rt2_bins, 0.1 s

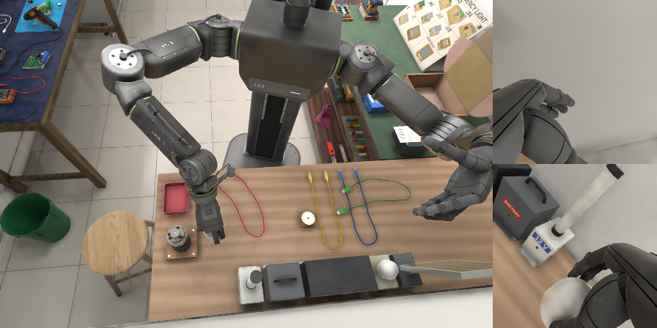R 573 -85 154, 0 -1 -100, 88 48 0, 50, tips 13 9 104, 20 70 106, 5 72 105, -8 35 47, -18 36 43. L 540 238 563, 15 -98 10, -94 -11 33, 81, tips 13 10 103, 18 -89 104, 3 -89 105, -11 -90 102, -24 -88 86. Base. Camera 767 1 898, -48 -6 -88, -22 97 6

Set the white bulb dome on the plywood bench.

0 128 129 111 128 128 125 145 128 128 128 128 128 128 128 128 128 128 128 128 128 128 128 128 128 128 128 128 128 0 128 128 128 128 128 128 128 128 128 128 128 128 128 128 128 128 128 128
